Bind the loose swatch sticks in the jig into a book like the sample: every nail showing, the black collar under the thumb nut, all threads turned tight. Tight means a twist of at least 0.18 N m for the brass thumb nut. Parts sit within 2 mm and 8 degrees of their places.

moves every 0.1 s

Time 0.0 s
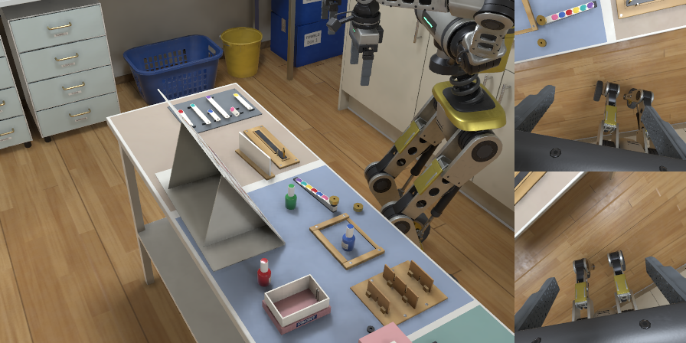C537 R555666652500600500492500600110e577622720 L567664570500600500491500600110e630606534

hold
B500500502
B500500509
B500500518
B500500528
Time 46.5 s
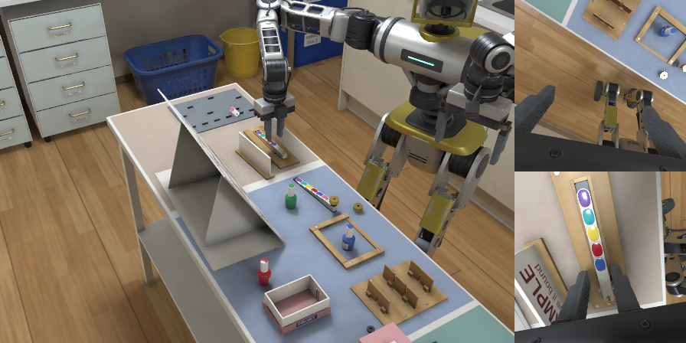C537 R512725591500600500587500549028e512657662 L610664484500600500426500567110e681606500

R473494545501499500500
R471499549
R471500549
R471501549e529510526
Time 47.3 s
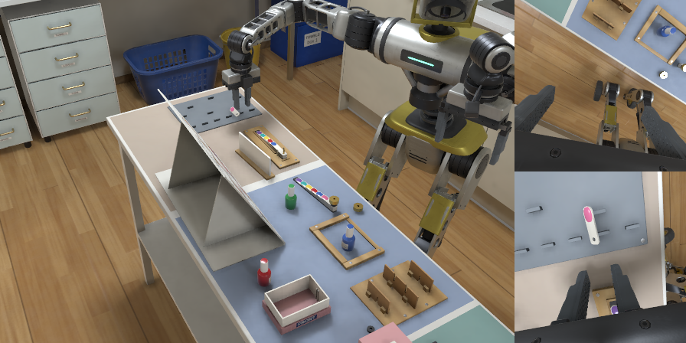C537 R487724633500600500587500550028e535663686 L610664484500600500426500567110e681606500

R481511532e507503504
R488514519
R494509507
R499503501
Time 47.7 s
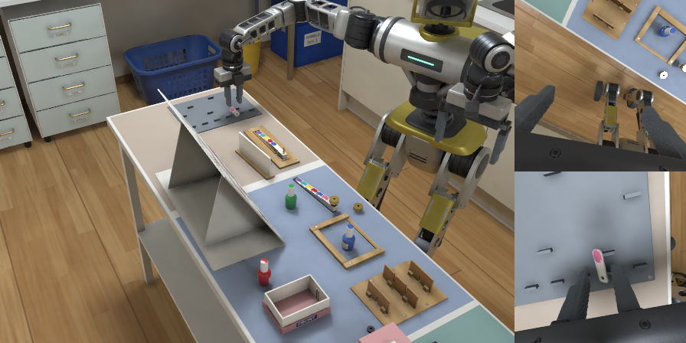C537 R481728642500600501587500550028e537664687 L610664484500600500426500567110e681606500

hold
hold
hold
R500509499500500500494
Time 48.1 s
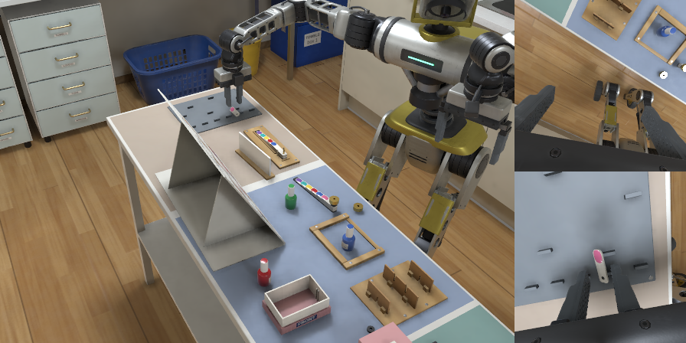C537 R481728642500600501587500550028e537664687 L610664484500600500426500567110e681606500

R501517499
R501519500
R500516500
R500510500
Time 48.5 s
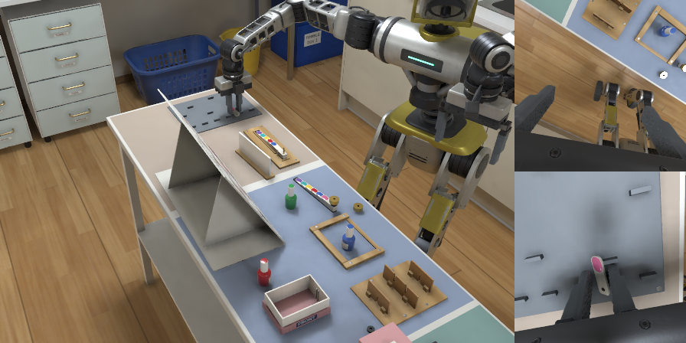C537 R482736642500600501587500550022e536663686 L610664484500600500426500567110e681606500

R500505500
hold
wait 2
R500501500500500500497
hold
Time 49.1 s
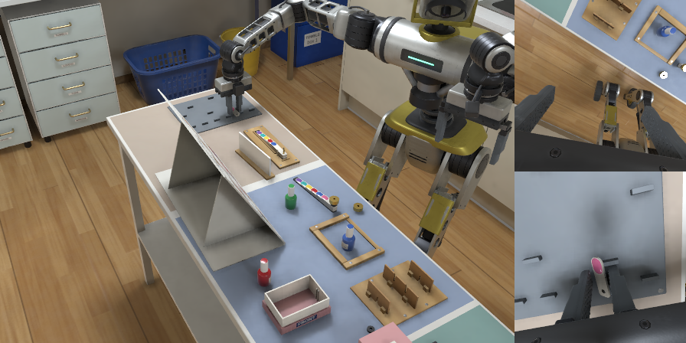C537 R482736642499600501587500550021e535663686 L610664484500600500426500567110e681606500

R500501500501500500497
R501501500501500500497
R501501500500500500497
R501501500500500500497
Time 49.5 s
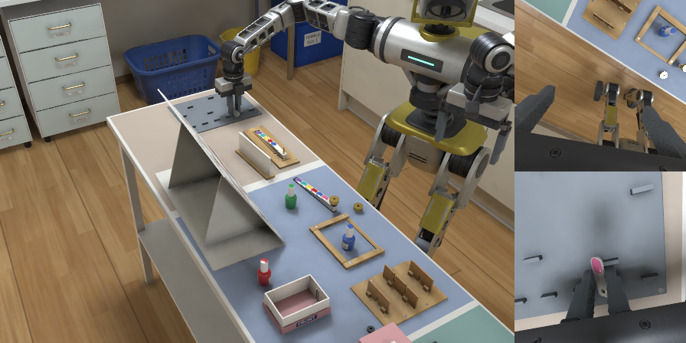C537 R482736642499600501587500550015e535663686 L610664484500600500426500567110e681606500

R500501500500500500497
R500501500500500500497
R500501500500500500497
R500501500500500500497
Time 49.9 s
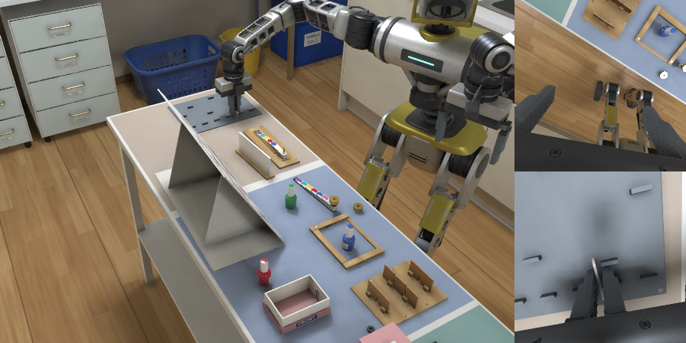C537 R482736642499600501587500550009e535663686 L610664484500600500426500567110e681606500

hold
R500501500500500500497
hold
hold
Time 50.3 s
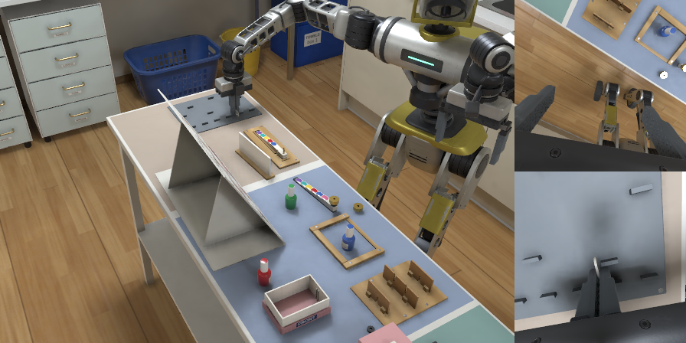C537 R482736642499600501587500550002e535663686 L610664484500600500426500567110e681606500

hold
hold
R500493500500500500506
R499487500
R495487500497500504500
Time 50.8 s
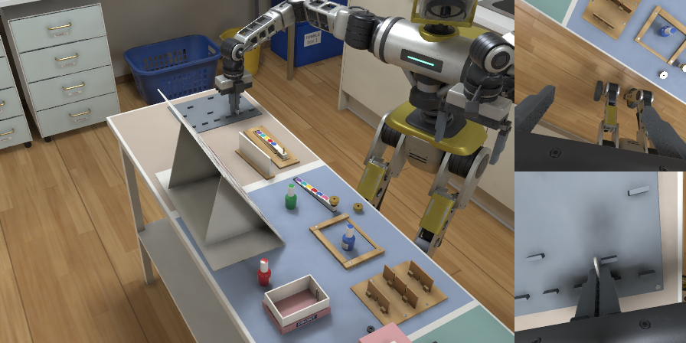C537 R482734642499600501587500550002e536663686 L610664484500600500426500567110e681606500

R490492501494500509500e513508507
R484496501492500513500
R482499501491500515500
R485501502492500513500
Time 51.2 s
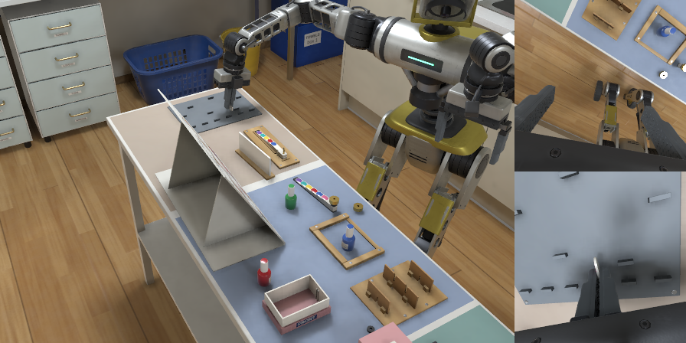C537 R476732642482598490585520549002e543666690 L610664484500600500426500567110e681606500

R490504501494500510500
R494507500497500505500
R498508500
R500505500
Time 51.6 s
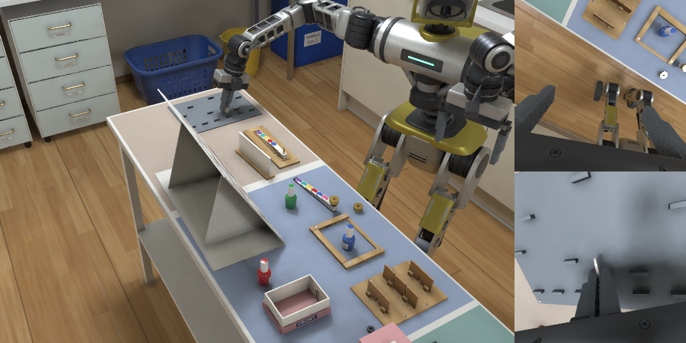C537 R473734642473595485583531547002e545667691 L610664484500600500426500567110e681606500

hold
hold
R500500500500500500526
hold
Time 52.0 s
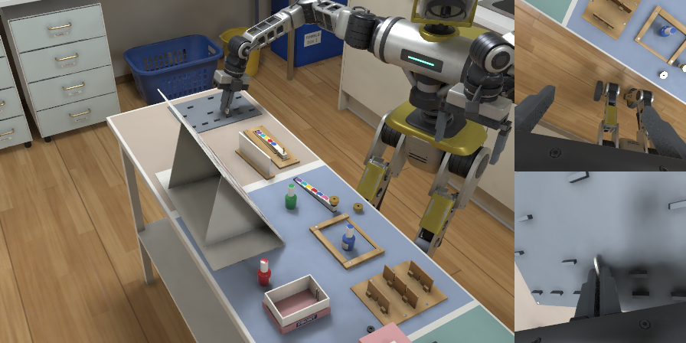C537 R473734642473595485583531547016e545667691 L610664484500600500426500567110e681606500

hold
hold
R500498501
R500493501501500498500
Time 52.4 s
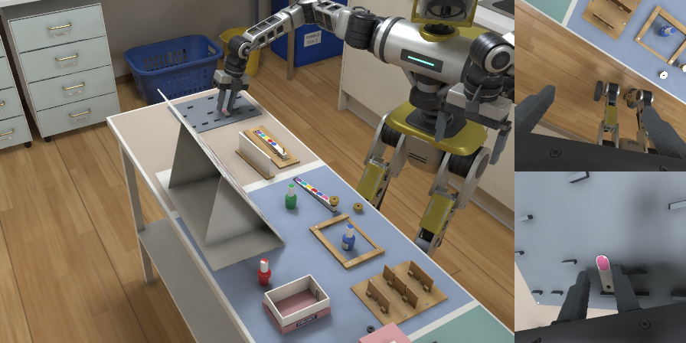C537 R473734643473595485583531547028e545667691 L610664484500600500426500567110e681606500

R500493502503500494500
R500497505506500489500e482497491
R499501507509500485500
R499501507509500484500
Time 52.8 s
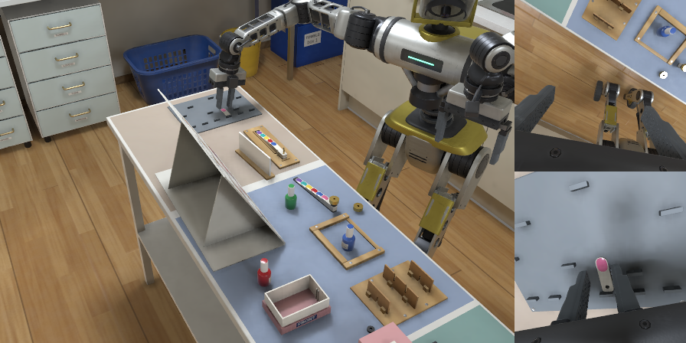C537 R473733645488599493586514549028e538665688 L610664484500600500426500567110e681606500

R500500506507500488500
R500500503504500494500
hold
R500500501501500499500
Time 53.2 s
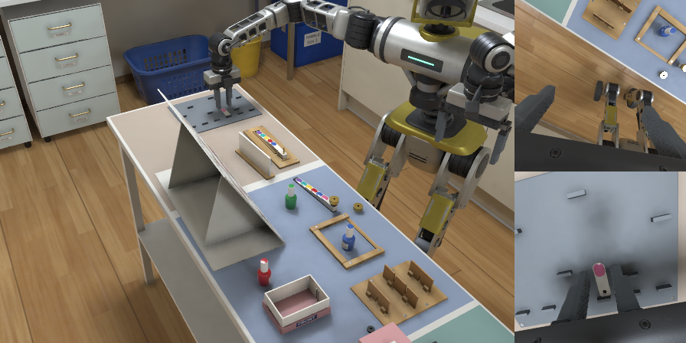C537 R473733646500600500587500550028e532663684 L610664484500600500426500567110e681606500

hold
R500500500
hold
hold
R500503498
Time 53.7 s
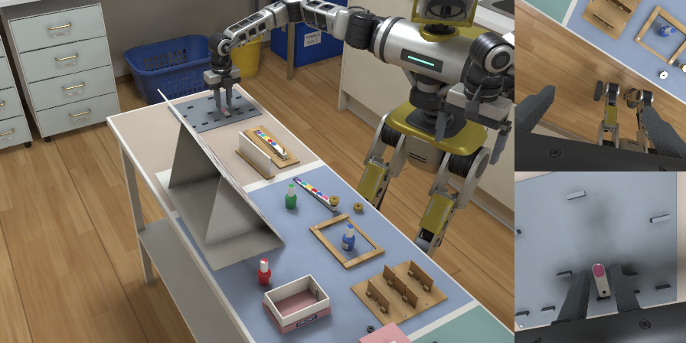C537 R473733646500600500587500550028e532663684 L610664484500600500426500567110e681606500

R500506497
R500508497
R500509499
R500507500
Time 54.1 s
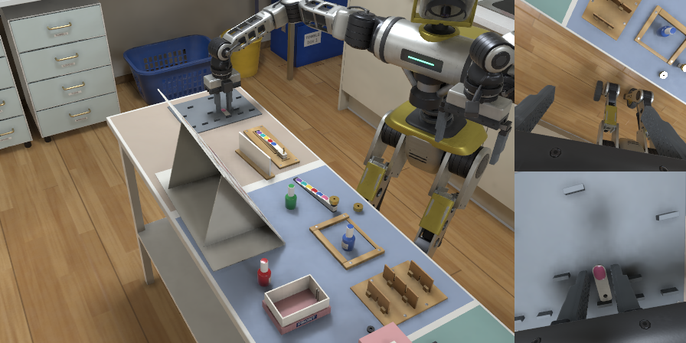C537 R473736645500600500587500550028e531662683 L610664484500600500426500567110e681606500

R500503500
R500501500
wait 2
R500501500500500500472
hold
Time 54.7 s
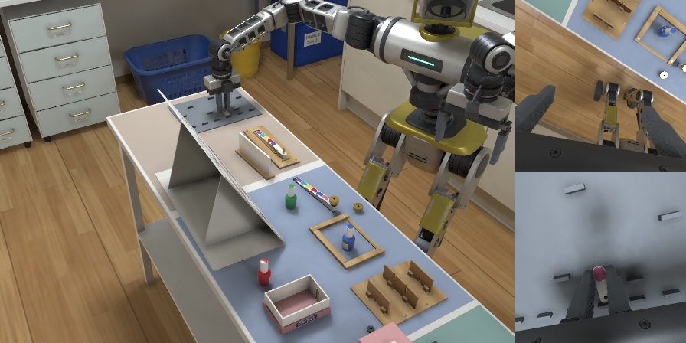C537 R473736645500600500587500550015e531662683 L610664484500600500426500567110e681606500

hold
hold
R500495500
R501485500
R504475494
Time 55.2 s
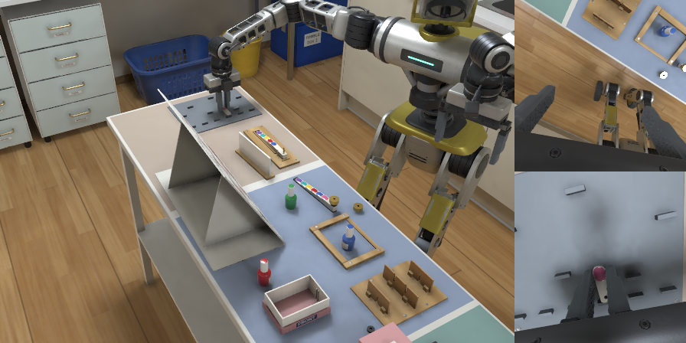C537 R473734645500600500587500550015e532662683 L610664484500600500426500567110e681606500

R511468485e506504504
R519473473
R526486462
R532497455
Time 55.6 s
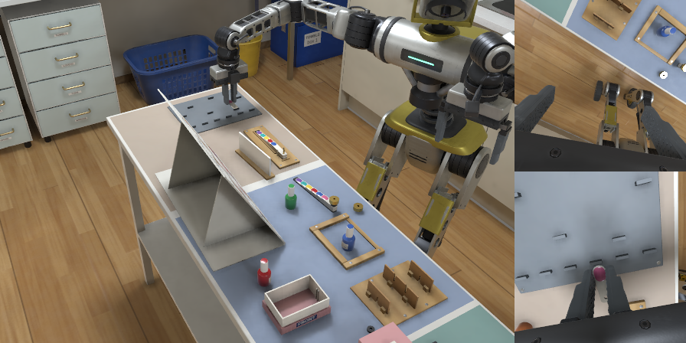C537 R480723634499600500587500550015e532663684 L610664484500600500426500567110e681606500

R533500453
R533500453
R534500453
R534500453
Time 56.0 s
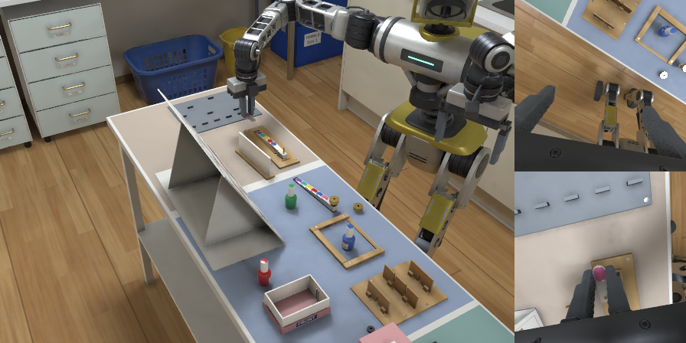C537 R495723614500600501587500550015e525660678 L610664484500600500426500567110e681606500

R533500453
R533500453
R533501454
R529504459e476491461 Le499500500
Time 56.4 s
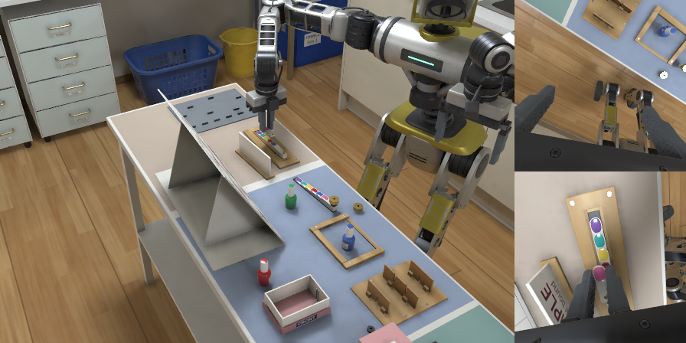C537 R509723593500600501587500550015e514657664 L610664484500600500426500567110e681606500

R523509468e481493465
R514510480e489496476
R506507492
R500502498
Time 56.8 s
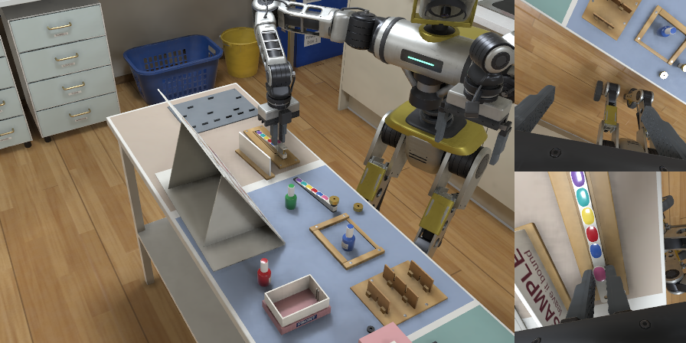C537 R516727584500600500587500550015e508655653 L610664484500600500426500567110e681606500

hold
hold
R500500500
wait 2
R500501501
R500502501
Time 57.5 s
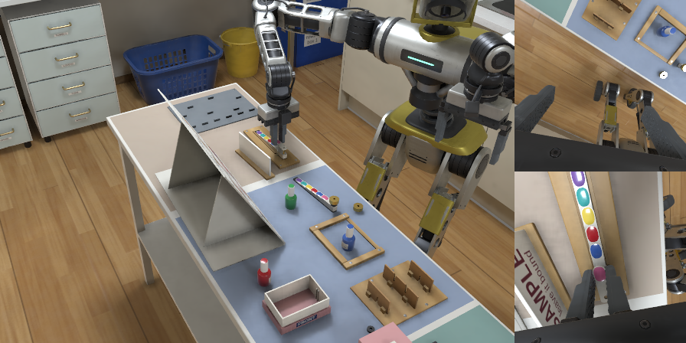C537 R516727584500600500587500550015e508655653 L610664484500600500426500567110e681606500

R500504501
R500505500
R500508500
R500510500
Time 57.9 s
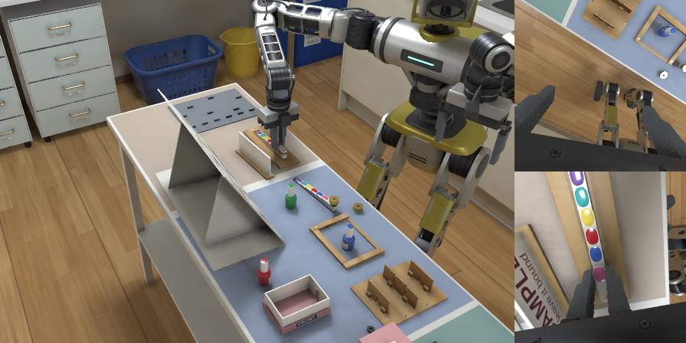C537 R516730584500600500587500550015e508656653 L610664484500600500426500567110e681606500

R500507500
R500503500
hold
R500501500
hold
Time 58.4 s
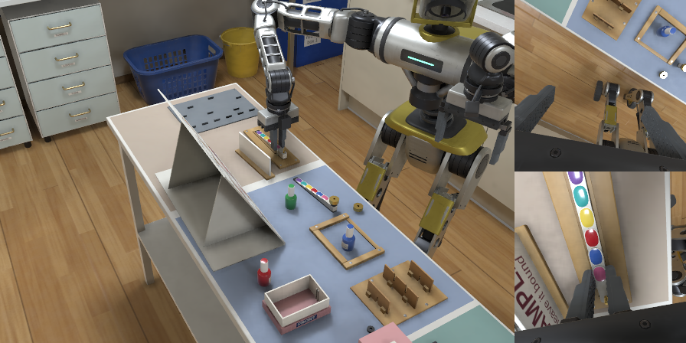C537 R516732584500600500587500550015e508656653 L610664484500600500426500567110e681606500

hold
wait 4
R500500500500500500515
hold
hold
